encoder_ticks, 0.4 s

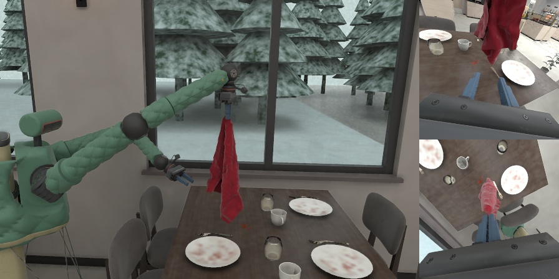R joints 136 37 -124 40 116 -115 -130, 856 -596 598, 0 0 -100, -79 -62 0, 2. L joints 105 7 -103 98 37 -25 73, 749 -393 217, 42 -83 -38, -89 -45 0, 41. Torso joints 476. Camera -31 -1874 843, 51 83 -23, 85 -52 1
3600,2464,635,2500,3368,741,567,2,3241,2124,873,3160,2469,1763,2884,41,476

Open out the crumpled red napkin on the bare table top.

3600,2464,635,2500,3368,740,567,3,3241,2124,873,3159,2469,1763,2884,41,476
